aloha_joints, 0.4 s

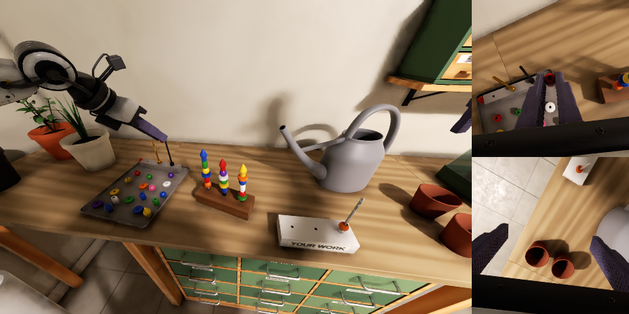R joints 155 54 -125 84 -58 115 -85, 392 -387 327, 0 0 -100, 94 34 0, 128. L joints 116 66 -97 103 -88 67 19, 570 293 212, 58 -22 -79, -36 -93 0, 16. Torso joints 305. Base. Head 6 35. Camera 157 9 442, 81 9 -57, 10 -99 0
[2.020, 1.146, -1.694, 1.803, -1.530, 1.173, 0.329, 0.12, 2.705, 0.950, -2.180, 1.458, -1.011, 2.005, -1.482, 1.00, 0.305, 0.000, 0.000, 0.000, 0.104, 0.611]

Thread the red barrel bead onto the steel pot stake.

[2.091, 0.996, -1.662, 1.900, -1.455, 1.191, 0.431, 0.00, 2.705, 0.949, -2.180, 1.456, -1.011, 2.005, -1.482, 1.00, 0.305, 0.000, 0.000, 0.000, 0.105, 0.611]
